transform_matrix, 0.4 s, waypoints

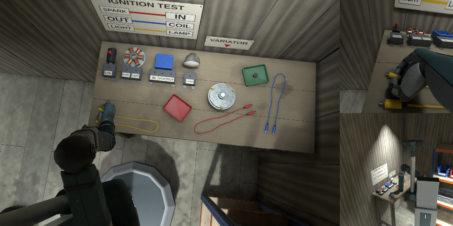R 77 522 -2, -41 38 -83, 67 74 0, 1, tips 18 33 107, 19 55 109, 6 44 70. Base. Camera 330 216 1222, 4 17 -98, 97 -25 -1
matrix: -0.611 0.674 -0.415 0.077 0.556 0.738 0.381 0.522 0.563 0.002 -0.826 -0.002; gripper: 0.001; thumb: 0.018 0.033 0.107; index: 0.019 0.055 0.109; middle: 0.006 0.044 0.070
base: 0.000 0.000 0.000

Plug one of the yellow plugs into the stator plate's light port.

matrix: -0.610 0.674 -0.417 0.076 0.556 0.739 0.381 0.522 0.565 0.001 -0.825 0.015; gripper: 0.000; thumb: 0.020 0.051 0.096; index: 0.024 0.035 0.094; middle: 0.006 0.044 0.065
